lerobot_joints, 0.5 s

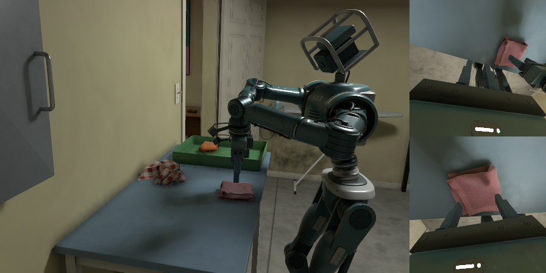R joints 101 -10 -112 74 -72 70 -100, 418 121 78, 0 0 -100, -2 -100 0, 75. L joints 88 71 -78 106 -80 94 -144, 423 322 182, 0 -18 -98, -1 -98 18, 26. Torso joints 460. Base. Camera 459 1408 561, 6 -97 -25, -100 -7 2
{"right_j1.pos": 100.6, "right_j2.pos": -10.3, "right_j3.pos": -112.4, "right_j4.pos": 74.3, "right_j5.pos": -72.3, "right_j6.pos": 70.0, "right_j7.pos": -99.7, "right_grip.pos": 68, "left_j1.pos": 87.7, "left_j2.pos": 70.6, "left_j3.pos": -77.6, "left_j4.pos": 106.3, "left_j5.pos": -79.7, "left_j6.pos": 94.0, "left_j7.pos": -144.0, "left_grip.pos": 23, "t1.pos": 459.8, "forward.pos": 0.0, "left.pos": 0.0, "turn_left.pos": 0.0}

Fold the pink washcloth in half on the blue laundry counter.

{"right_j1.pos": 98.5, "right_j2.pos": -13.7, "right_j3.pos": -113.0, "right_j4.pos": 71.0, "right_j5.pos": -72.9, "right_j6.pos": 69.8, "right_j7.pos": -99.7, "right_grip.pos": 34, "left_j1.pos": 87.8, "left_j2.pos": 70.6, "left_j3.pos": -77.6, "left_j4.pos": 106.7, "left_j5.pos": -80.1, "left_j6.pos": 94.0, "left_j7.pos": -143.7, "left_grip.pos": 23, "t1.pos": 459.8, "forward.pos": 0.0, "left.pos": 0.0, "turn_left.pos": 0.0}
